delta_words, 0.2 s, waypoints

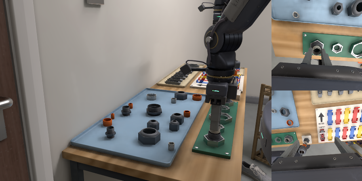R 373 108 1158, -1 100 0, 41 0 91, 110. L 212 276 623, 0 100 0, 41 0 91, 27. Base. Camera 1164, 0 28 96, 100 1 0

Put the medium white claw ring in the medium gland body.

R right 0 L down 7 tipaway 0 close 5 B500500500
